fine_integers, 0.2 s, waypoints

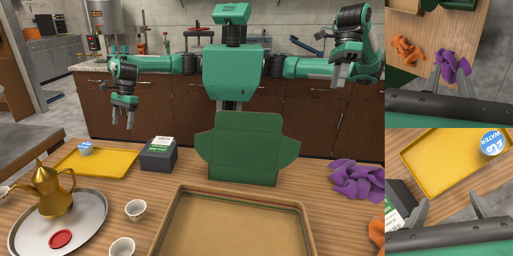R 634 -419 130, 30 -12 -95, -39 -92 -1, 76. L 597 348 314, 36 -9 -93, -93 1 -37, 30. Base. Camera 1366 11 529, -87 -17 -47, -18 98 -2
63375,-41934,13017,29823,-6105,4950,7636,59690,34755,31366,-20215,20793,-4816,3025,0,0,0

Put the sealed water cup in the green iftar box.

65003,-47388,12606,29579,-6729,5028,7636,59701,34775,31360,-20220,20795,-4813,3025,19,22,-2
